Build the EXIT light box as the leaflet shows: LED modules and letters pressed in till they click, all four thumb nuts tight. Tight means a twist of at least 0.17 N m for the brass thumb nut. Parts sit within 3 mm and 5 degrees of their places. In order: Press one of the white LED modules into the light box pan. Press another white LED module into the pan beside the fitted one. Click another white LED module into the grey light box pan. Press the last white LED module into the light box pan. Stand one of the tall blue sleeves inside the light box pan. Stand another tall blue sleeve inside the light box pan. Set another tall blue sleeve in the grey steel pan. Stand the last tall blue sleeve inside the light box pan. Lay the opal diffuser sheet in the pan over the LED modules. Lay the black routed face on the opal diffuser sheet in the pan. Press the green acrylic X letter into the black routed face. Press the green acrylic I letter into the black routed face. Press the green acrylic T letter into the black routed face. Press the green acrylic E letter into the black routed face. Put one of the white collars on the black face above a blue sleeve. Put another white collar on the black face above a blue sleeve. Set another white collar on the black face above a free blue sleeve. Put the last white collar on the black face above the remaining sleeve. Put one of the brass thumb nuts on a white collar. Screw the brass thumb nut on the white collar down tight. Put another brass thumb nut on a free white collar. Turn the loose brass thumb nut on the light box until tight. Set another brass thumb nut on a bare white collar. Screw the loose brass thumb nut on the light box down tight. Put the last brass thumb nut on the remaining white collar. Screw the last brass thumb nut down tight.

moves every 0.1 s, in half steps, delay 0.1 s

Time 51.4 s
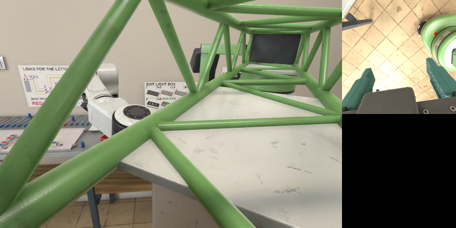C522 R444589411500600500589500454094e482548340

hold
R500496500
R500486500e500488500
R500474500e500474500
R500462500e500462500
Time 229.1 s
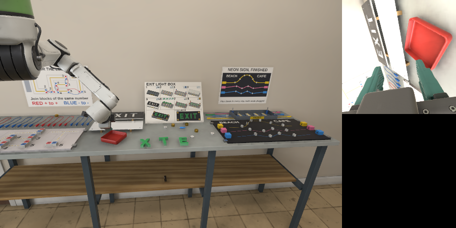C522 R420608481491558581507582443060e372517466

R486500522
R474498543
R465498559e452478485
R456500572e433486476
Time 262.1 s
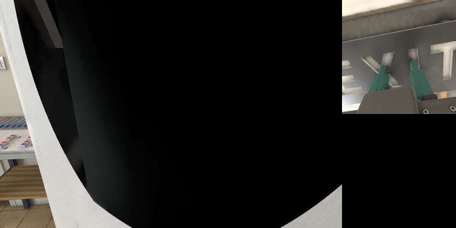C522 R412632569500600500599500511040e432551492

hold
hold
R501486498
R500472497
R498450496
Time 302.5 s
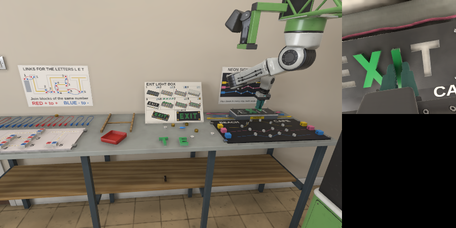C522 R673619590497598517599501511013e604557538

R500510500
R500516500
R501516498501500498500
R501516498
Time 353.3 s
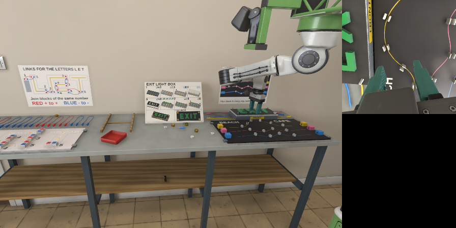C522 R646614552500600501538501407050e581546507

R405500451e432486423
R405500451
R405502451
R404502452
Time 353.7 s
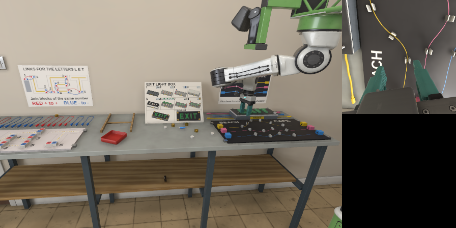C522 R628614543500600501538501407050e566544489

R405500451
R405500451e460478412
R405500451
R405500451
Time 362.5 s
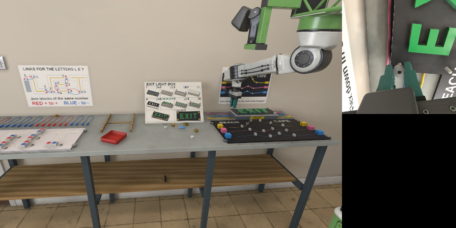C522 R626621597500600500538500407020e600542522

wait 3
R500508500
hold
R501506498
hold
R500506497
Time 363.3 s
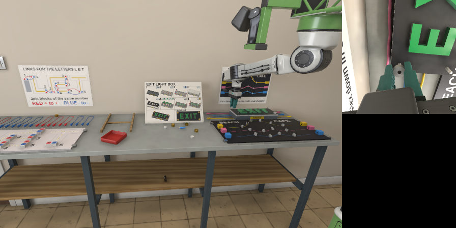C522 R626621597500600500538500407020e600542522

R497506498
R498506499
R499506502
hold
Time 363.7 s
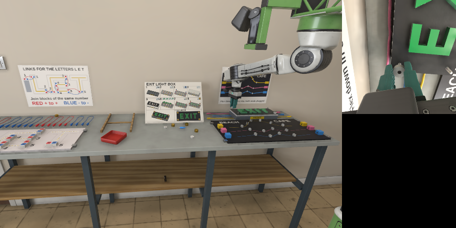C522 R626621597500600500538500407020e600542522

hold
hold
R501506498
R504506498
R502506497
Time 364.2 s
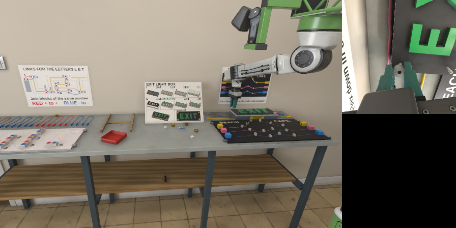C522 R626621598500600500538500407020e600542522

hold
R502506494
R501502498
R500502500
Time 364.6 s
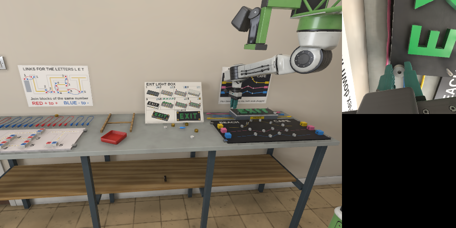C522 R627622597500600500538500407020e600543522

R500504500502500501500
R500506500
R500506500
R500506500
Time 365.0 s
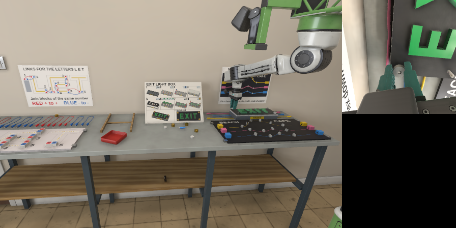C522 R627624597500600501538501407020e600543522

R500506500503500500500
R500506500
R500506500
R500506500
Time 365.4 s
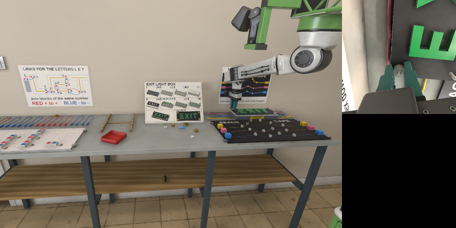C522 R627625597500600502538502407020e600544521

R500508500
R500508500
R500510500502500501500
hold
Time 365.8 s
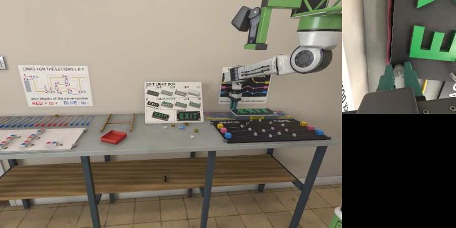C522 R627626597500600502538502408020e600544521

R500508497
R500508497500500500500
R500506497
hold
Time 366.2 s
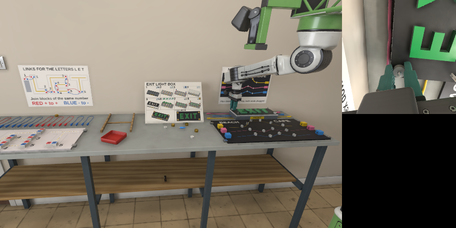C522 R627626597500600502538502408020e600544521

R500500500
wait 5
R500498500
hold
R500498500500500500510
R500498500500500500509
hold
hold
hold
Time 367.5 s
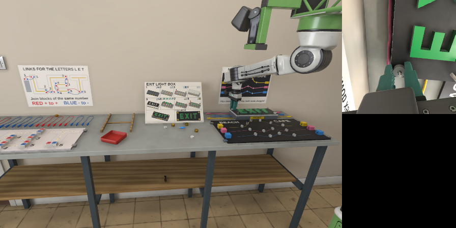C522 R627625597500600502538502408025e600544521

hold
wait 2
R501488498
R500474497
R493458493
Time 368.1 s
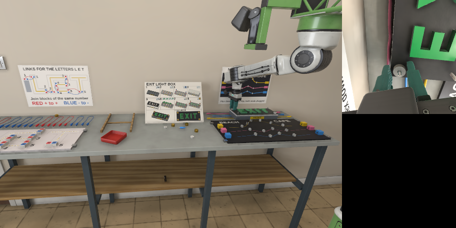C522 R627625597500600502538502408029e600544521

R485450484500500500521
R465458467
R449472451
R434484435e420490444
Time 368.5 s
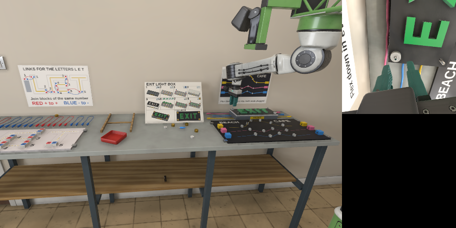C522 R623616594500600503538503408030e592540518

R426494424498500499500e418492433
R422500421
R422502421
R422500421
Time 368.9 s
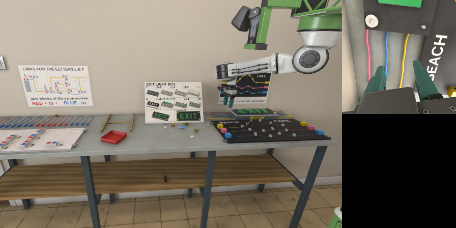C522 R608614579500600503538503408050e574539503

R422500421497500500500e441496418
R422500421e447490420
R420500422
R420500422498500499500
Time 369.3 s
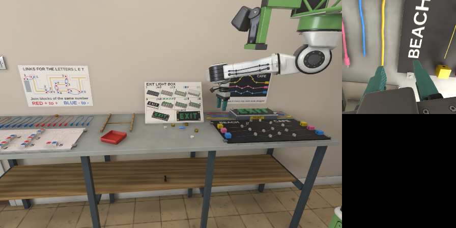C522 R591614562500600502538502408050e561538485

R420500422
R422500421
R422498421497500500500e473486414
R420498422e478482418
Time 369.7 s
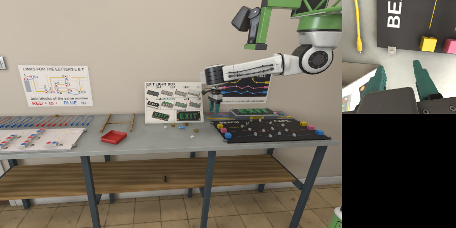C522 R574614545500600502538501408050e553538466

R422500424
R427500427
R435498436
R452498453498500499500
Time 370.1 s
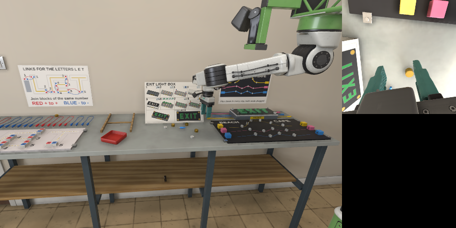C522 R557614528500600501538501408050e550536448

R470500470
R486500485
hold
hold
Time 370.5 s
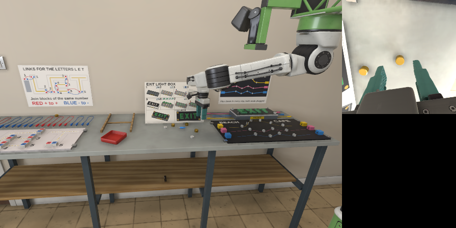C522 R550614521501600500538500407050e550536441

hold
hold
hold
R502500501
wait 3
B498502500
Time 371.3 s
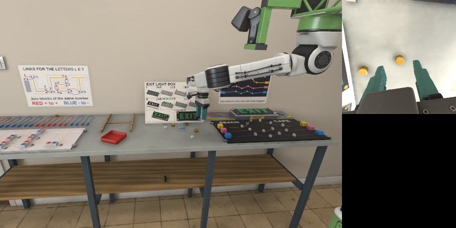C522 R550614521501600500538500407050e550536441

B492507500
B485513500
B479518500
B475522499
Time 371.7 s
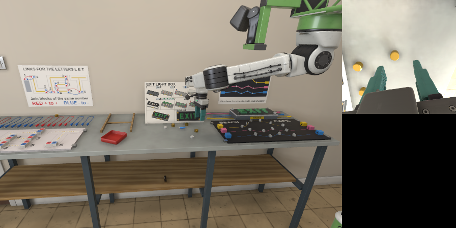C522 R546614516500600500538500408050e547536437

B473524499
B473523500
B477520500
B483515500
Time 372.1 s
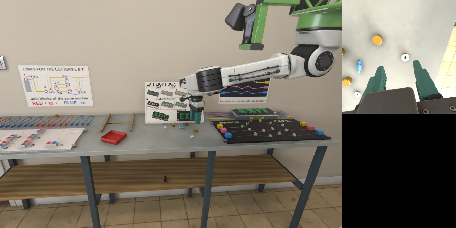C522 R539614504501600500538500407050e538536424

B490508500
hold
hold
hold
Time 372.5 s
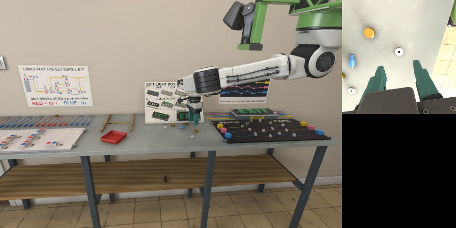C522 R536614499501600500538500407050e535536419

hold
hold
hold
R500510500500500500490
R500522500
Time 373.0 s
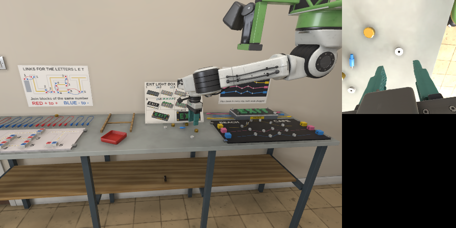C522 R535614499501600500538500407050e535536419

R501542498
R501558498
R501568498
R500566500
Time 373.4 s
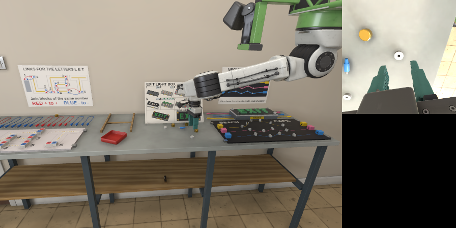C522 R535620499501600500538500407041e536541420

R500556500e509526509
R502544501
R500530500
R501518498
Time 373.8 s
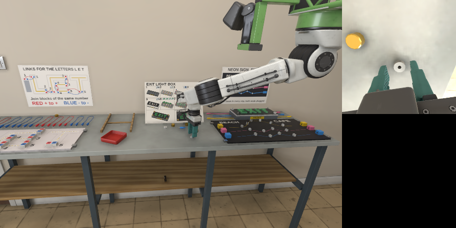C522 R535634499501600500538500407040e538547422

R500506500
hold
R500500500
R500500500500500500460
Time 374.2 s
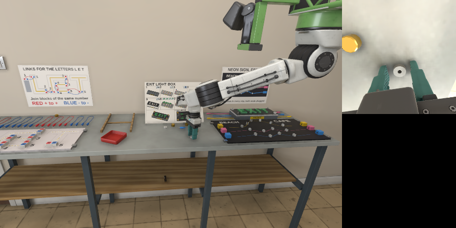C522 R536637499501600500538500407040e539549422

hold
hold
hold
hold
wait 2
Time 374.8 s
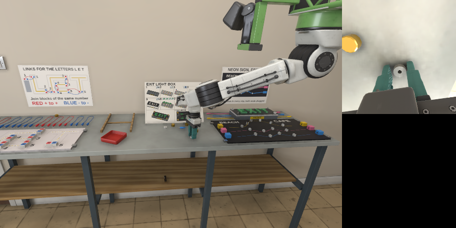C522 R535637499501600500538500407024e539549422

hold
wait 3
R501498498
R500498497
hold
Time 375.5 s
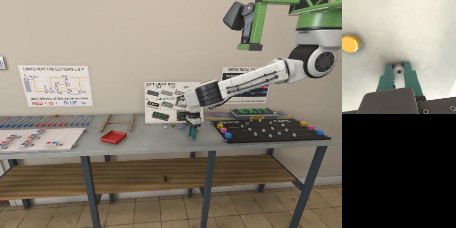C522 R536637499501600500538500407021e539549422

hold
hold
R500488500
R500474500
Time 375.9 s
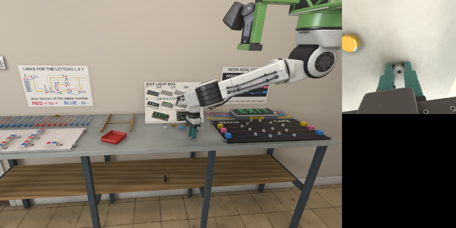C522 R535637499501600500538500407021e539549422

R500452500
R501436498
R504424501e486454492
R508422506
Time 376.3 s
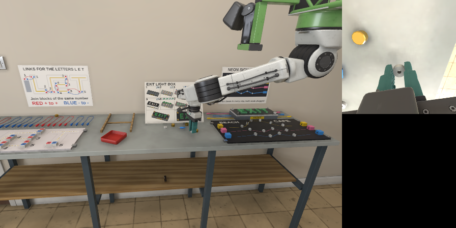C522 R536626499500600500538500407021e537544420

R524434518
R543452529500500500500
R565474543
R582490554
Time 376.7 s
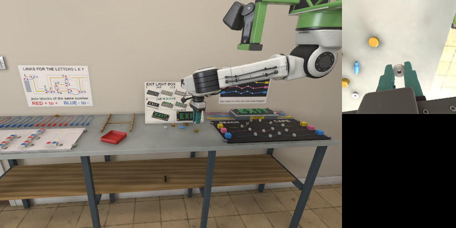C522 R542613504500600500538500407021e535536422

R590498560e509504576
R591500561e512502578
R591500561
R591500561
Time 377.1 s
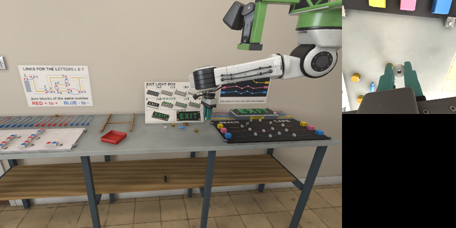C522 R561613517500600500538500407021e537537437

R593500560
R590498560
R590500560e537500586
R590500560e542500585
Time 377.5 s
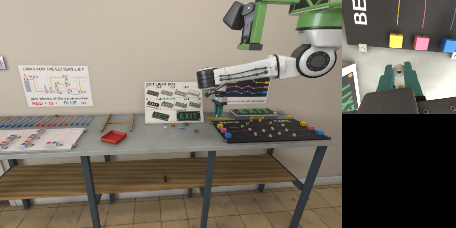C522 R580613530500600500538500407021e543540455

R585498557
R575498550
R556500536
R535500523
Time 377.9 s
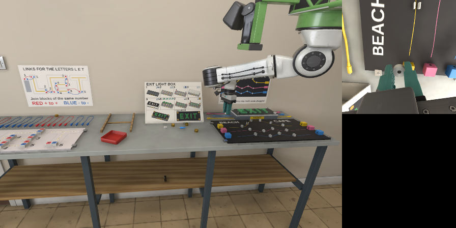C522 R598613541500600500538500407021e552541472

R516498512
hold
hold
hold
B500498500
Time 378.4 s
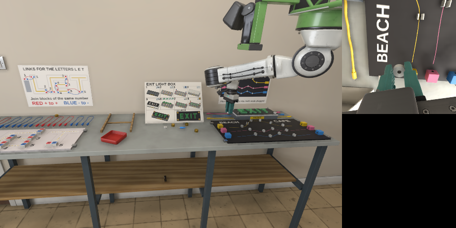C522 R601613544500600500538500407021e555541476

B502493500
B506485500
B509476500
B512469500
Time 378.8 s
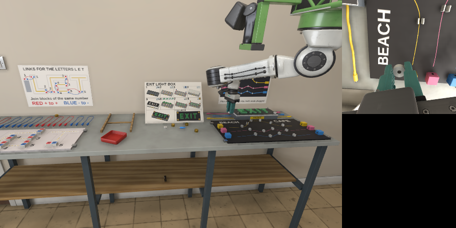C522 R604613545501600500538500407021e559541477

B515462500
B517455501
B519449501
B521445500
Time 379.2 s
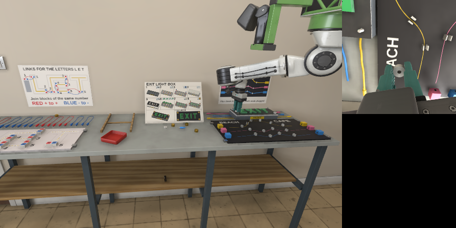C522 R620613553500600500538500407021e575541485

B522441500
B523438500
B524437500
B524437500
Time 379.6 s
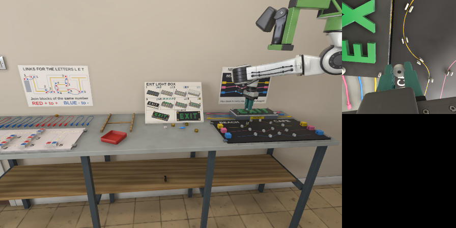C522 R642613564500600500538500407021e599541498

B523438500
B523440500
B522442500
B520446500
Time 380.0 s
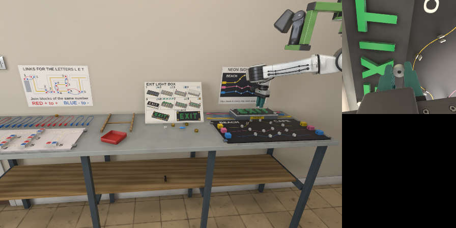C522 R671613579500600500538500407021e626541511

B518452500
B516458500
B513465500
B510472500
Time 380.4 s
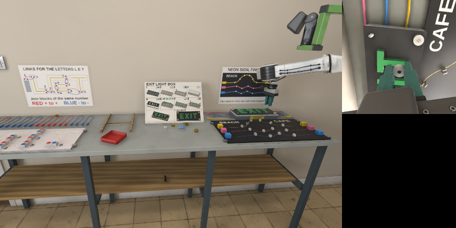C522 R690613589500600500538500407021e647541522

B508479500
B505488500
hold
hold
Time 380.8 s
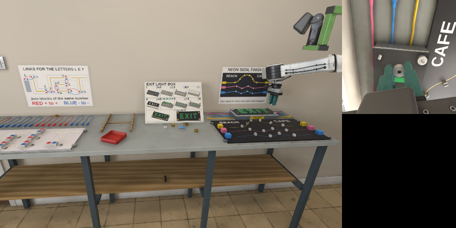C522 R701613594500600500538500407021e656541527

hold
hold
hold
R499500509
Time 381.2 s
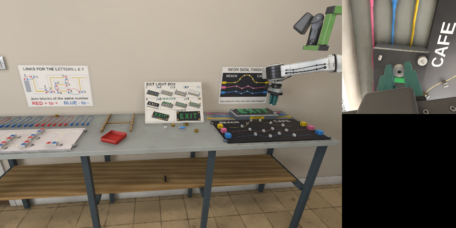C522 R701613594500600500538500407021e656541527

R498500520
R495498534
R494498543
R495498538
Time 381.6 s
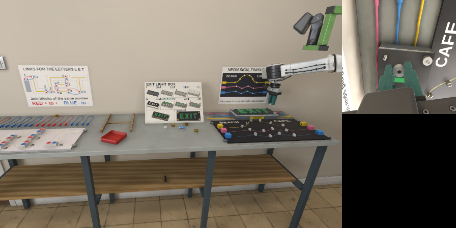C522 R701613598501600500538500407021e658541529

R497500528
hold
hold
R500498500
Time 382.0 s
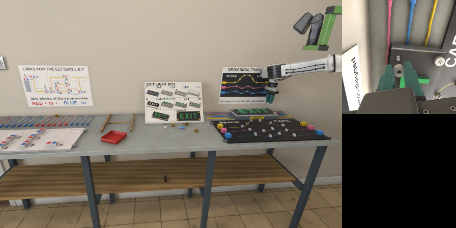C522 R700613604500600500538500407021e661541533

hold
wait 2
R502500501
hold
hold
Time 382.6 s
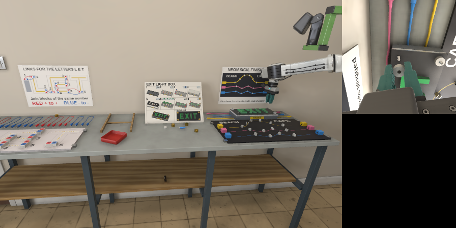C522 R700613605500600500538500407021e661541533

hold
R500504500
R500512500
R500522500
R500530500
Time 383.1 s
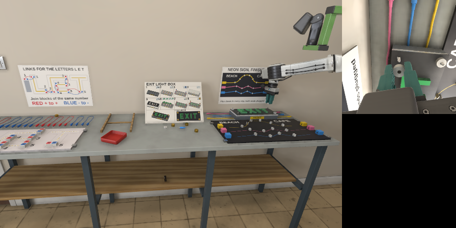C522 R700615605500600500538500408021e661542533

R503530500
R502524501
R500518500
R501512498e502500501
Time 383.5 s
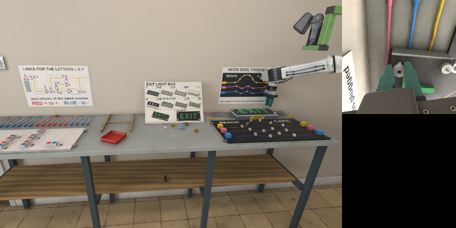C522 R700620605500600500538500408021e663545533

R501508498
R500504500
hold
hold
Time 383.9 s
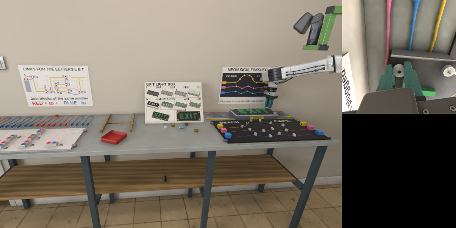C522 R700622605500600500538500407021e663545533

hold
R500504500
R500510500
R500512500
R500512500500500500510
